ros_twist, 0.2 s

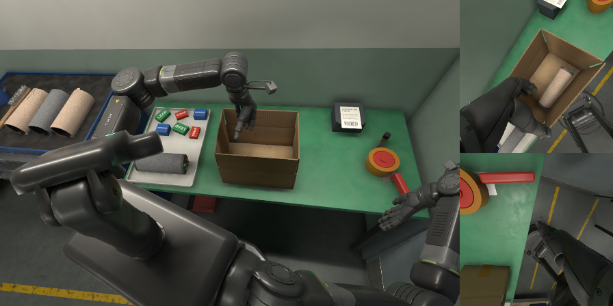R 432 -408 152, 4 90 -43, -22 -41 -88, 27, tips 56 104 75, 26 141 100, 4 150 106, -18 145 98, -40 123 85. L 424 35 286, -57 -3 -82, -82 0 57, 88, tips 15 5 125, 21 -98 126, 4 -98 125, -12 -99 121, -28 -99 105. Base. Camera -4 -224 945, 42 33 -84, 46 -88 -12

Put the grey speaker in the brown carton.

right_twist: {linear: {x: 0.000, y: 0.000, z: 0.000}, angular: {x: 0.00, y: 0.00, z: 0.00}}
right_gripper: {position: 0.027}
right_thumb: {thumb_x: 0.000, thumb_y: 0.000, thumb_z: 0.000}
right_index: {index_x: 0.000, index_y: 0.000, index_z: 0.000}
right_middle: {middle_x: 0.000, middle_y: 0.000, middle_z: 0.000}
right_ring: {ring_x: 0.000, ring_y: 0.000, ring_z: 0.000}
right_little: {little_x: 0.000, little_y: 0.000, little_z: 0.000}
left_twist: {linear: {x: -0.035, y: 0.153, z: 0.050}, angular: {x: -0.16, y: 0.13, z: -0.93}}
left_gripper: {position: 0.089}
left_thumb: {thumb_x: 0.000, thumb_y: 0.000, thumb_z: 0.000}
left_index: {index_x: 0.000, index_y: 0.000, index_z: 0.000}
left_middle: {middle_x: 0.000, middle_y: 0.000, middle_z: 0.000}
left_ring: {ring_x: 0.000, ring_y: 0.000, ring_z: 0.000}
left_little: {little_x: 0.000, little_y: 0.000, little_z: 0.000}
cmd_vel: {linear: {x: 0.000, y: 0.000}, angular: {z: 0.00}}
